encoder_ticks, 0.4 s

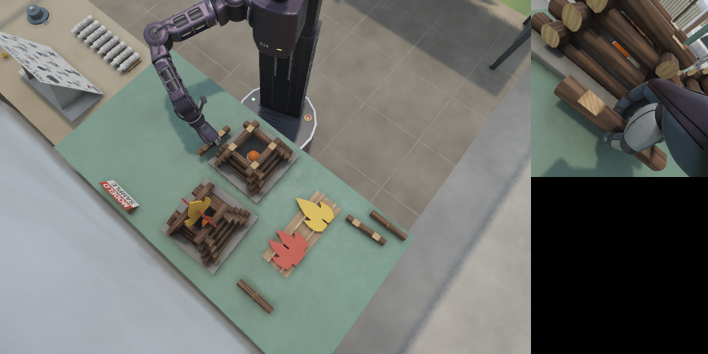R joints 85 48 -102 97 101 -41 -28, 502 -107 47, 0 0 -100, 36 93 0, 21, tips 13 23 104, 19 57 106, 5 57 105, -8 33 51, -18 33 46. Torso joints 613. Base. Camera 939 285 1225, -29 -11 -95, -36 93 0
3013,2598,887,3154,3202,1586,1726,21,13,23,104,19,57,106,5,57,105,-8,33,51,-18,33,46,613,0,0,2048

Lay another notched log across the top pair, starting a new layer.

3213,2590,868,3286,3102,1517,2123,6,15,44,97,18,45,102,4,46,101,-8,33,49,-18,33,44,611,0,0,2048
